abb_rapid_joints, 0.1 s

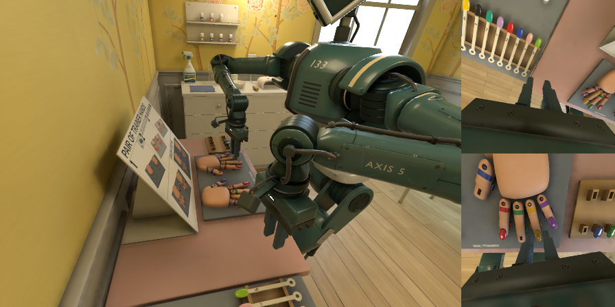R joints 85 40 -110 132 71 -76 83, 288 -126 45, 0 -1 -100, 22 -98 1, 19. L joints 70 87 -72 125 88 -89 51, 335 365 143, 0 -1 -100, 22 -97 1, 21. Torso joints 390. Base. Camera 495 621 488, -21 -84 -50, -97 22 4
T_ROB_R: MoveAbsJ [84.6,39.9,-110.4,132.3,70.6,-76.0,82.8], vmax, fine, tool0;
T_ROB_R: g_MoveTo 19.4;
T_ROB_L: MoveAbsJ [69.6,86.5,-71.8,125.1,88.1,-88.7,51.2], vmax, fine, tool0;
T_ROB_L: g_MoveTo 20.9;
Set_torso [390.2];
Set_base [0.0,0.0,0.0];

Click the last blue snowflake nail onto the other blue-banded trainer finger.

T_ROB_R: MoveAbsJ [87.4,47.0,-109.0,134.6,73.8,-77.0,80.1], vmax, fine, tool0;
T_ROB_L: MoveAbsJ [69.7,86.4,-71.7,125.2,88.0,-88.8,51.5], vmax, fine, tool0;
